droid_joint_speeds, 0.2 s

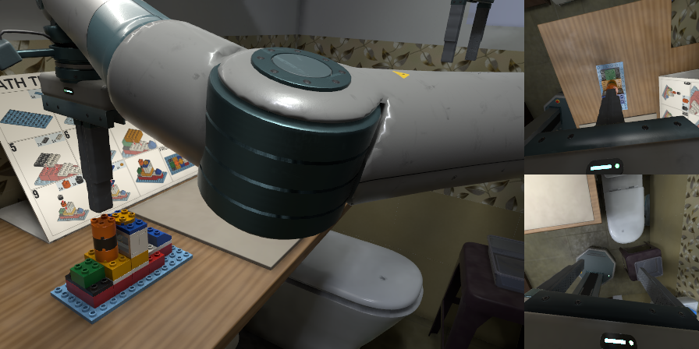R joints 124 41 -83 122 -52 100 -94, 406 -167 322, 0 0 -100, 0 -100 0, 128. L joints 89 78 -73 84 -92 105 -71, 521 655 142, 0 0 -100, 97 23 0, 0. Torso joints 671. Camera 32 829 385, 66 -65 -38, -68 -73 5

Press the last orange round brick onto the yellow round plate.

[0.00, 0.00, 0.00, 0.00, 0.00, 0.00, 0.00, 0.00, -0.05, 0.01, -0.02, 0.04, 0.01, -0.06, 0.04, 0.99, 0.000]
